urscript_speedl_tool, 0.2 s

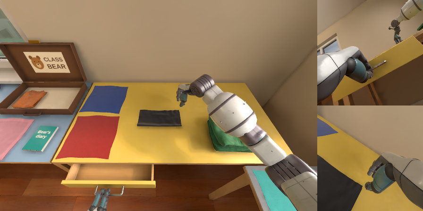R 139 606 579, -10 99 -1, -13 0 99, 26, tips 21 34 154, 30 81 154, 6 82 155. L -247 755 109, 6 47 88, -3 89 -46, 0, tips 19 -54 151, 26 -66 154, 6 -62 153. Base. Head 0 48. Camera 1422, 0 74 67, 100 0 0

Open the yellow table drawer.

speedl(in_tool([0.000, 0.000, 0.000, 0.00, 0.00, 0.00]), a=5) # right
rq_move(198) # right
set_thumb([0.000, 0.000, 0.000]) # right
set_index([0.000, 0.000, 0.000]) # right
set_middle([0.000, 0.000, 0.000]) # right
speedl(in_tool([0.006, 0.038, -0.069, 0.00, 0.00, 0.00]), a=5) # left
rq_move(254) # left
set_thumb([0.000, 0.000, 0.000]) # left
set_index([0.003, 0.005, -0.005]) # left
set_middle([0.000, 0.000, 0.000]) # left
set_base([0.000, 0.000, 0.00])
set_head([0.00, 0.00])
